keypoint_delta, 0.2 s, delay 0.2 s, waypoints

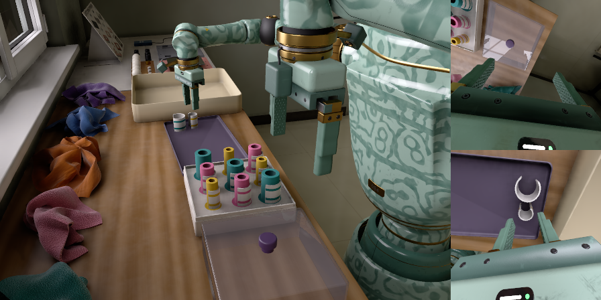R -122 463 1201, 1 100 1, -56 -1 83, 43. L 93 243 469, 0 100 0, 34 0 -94, 110. Base. Camera 552, -1 47 88, 100 2 0

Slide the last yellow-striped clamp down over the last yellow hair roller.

R499512505500500500500499500 L500500500 B500500500
